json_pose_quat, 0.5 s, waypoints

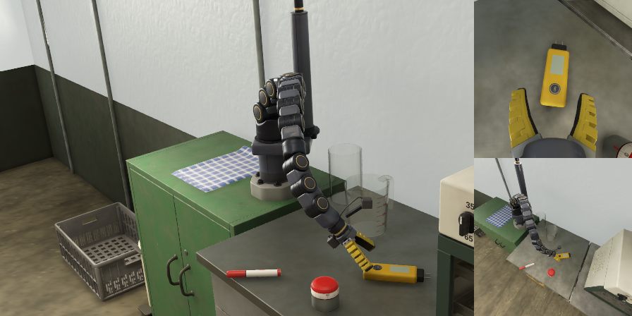R 488 290 54, 5 68 -73, 100 -7 1, 69. Camera 1833 299 856, -91 -21 -37, -19 98 -9
{"arm": {"position": [0.488, 0.290, 0.054], "rotation": [0.247, -0.677, -0.638, -0.272], "gripper": 0.069}}

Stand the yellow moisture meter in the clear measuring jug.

{"arm": {"position": [0.493, 0.291, 0.015], "rotation": [0.262, -0.683, -0.616, -0.292], "gripper": 0.067}}
